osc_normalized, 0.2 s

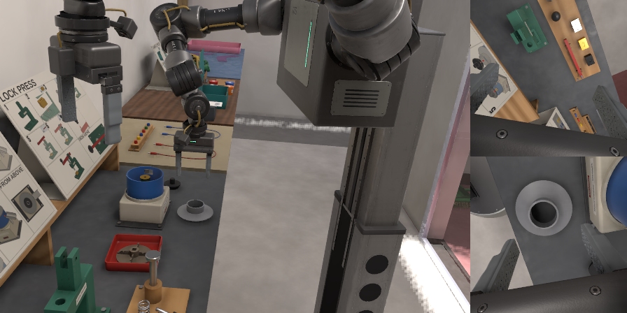R 349 -185 143, 0 0 -100, 99 -15 0, 73. L 531 341 468, 0 0 -100, -64 77 0, 110. Base. Camera 410 965 685, -14 -91 -39, -99 13 7

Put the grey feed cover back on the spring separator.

[-0.041, 0.000, -0.248, 0.000, 0.000, 0.000, -0.35, 0.000, 0.000, 0.000, 0.000, 0.000, 0.000, -1.00, 0.000, 0.000, 0.000]
